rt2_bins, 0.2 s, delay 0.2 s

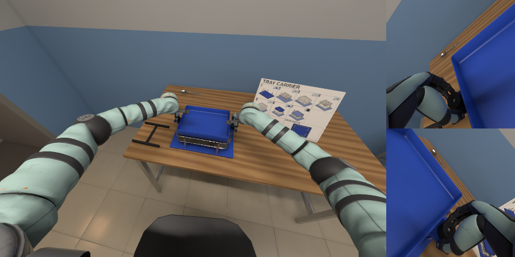R 607 -182 126, -1 -1 -100, 100 -1 -1, 32, tips 12 16 104, 18 61 105, 3 61 105. L 651 140 130, -1 -1 -100, -99 -13 1, 33, tips 12 -18 104, 18 -66 105, 3 -61 105. Base. Head 4 44. Camera 111 5 648, 67 5 -74, 7 -100 -1

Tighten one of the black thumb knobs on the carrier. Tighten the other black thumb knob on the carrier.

0 128 128 128 128 129 59 186 128 132 127 128 126 127 128 127 128 128 127 128 127 129 58 217 129 125 127 128 129 127 128 128 128 128 128 128 128 128
